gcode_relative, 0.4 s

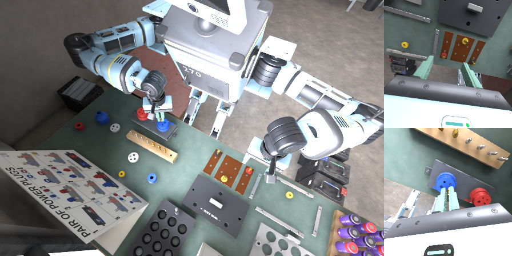R 345 -71 88, -1 0 -100, 60 -80 0, 6. L 377 360 174, -1 -1 -100, 1 -100 1, 68. Base. Camera 686 270 754, -47 -25 -85, -51 86 3

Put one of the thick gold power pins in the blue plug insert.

T1 G91 G1 X0.0 Y-0.1 Z-8.9 A0.0 B0.0 C0.0 S0.3
